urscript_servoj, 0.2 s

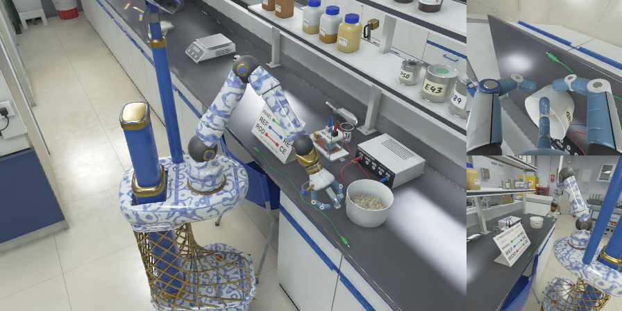R joints -25 29 -53 124 -121 -6 6, 513 -236 966, 42 -45 -79, -5 86 -51, 30, tips 0 -23 133, 19 11 133, -20 11 133. Torso joints 536. Base. Camera 118 -1221 2022, 3 78 -62, 100 -8 -5
servoj([-0.4395, 0.5061, -0.9241, 2.1623, -2.1169, -0.0991, 0.1088])
rq_move(202)
set_thumb([0.000, -0.023, 0.133])
set_index([0.019, 0.011, 0.133])
set_middle([-0.020, 0.011, 0.133])
set_torso([0.536])
set_base([0.000, 0.000, 0.0000])

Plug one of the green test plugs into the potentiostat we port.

servoj([-0.3181, 0.5796, -0.7793, 2.1251, -2.1824, -0.0491, -0.0407])
set_thumb([0.000, -0.024, 0.132])
set_middle([-0.020, 0.012, 0.133])
set_base([0.000, 0.000, -0.0001])
